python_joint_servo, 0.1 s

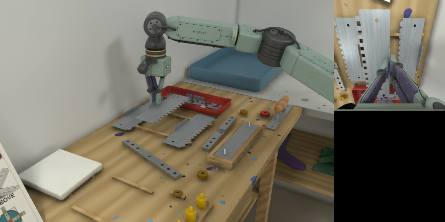R joints 14 106 -91 58 -76 98 -59, 850 170 906, 0 0 -100, 97 23 0, 1. Torso joints 578. Base. Camera 67 890 1366, 65 -63 -43, -70 -71 0
arm.servo_j([0.252, 1.853, -1.592, 1.004, -1.320, 1.703, -1.038])
arm.gripper.move(0.001)
torso.move(0.578)
base.move(0.000, 0.000, 0.000)

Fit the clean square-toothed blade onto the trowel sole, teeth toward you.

arm.servo_j([0.295, 1.887, -1.564, 1.076, -1.292, 1.727, -1.001])
arm.gripper.move(0.000)
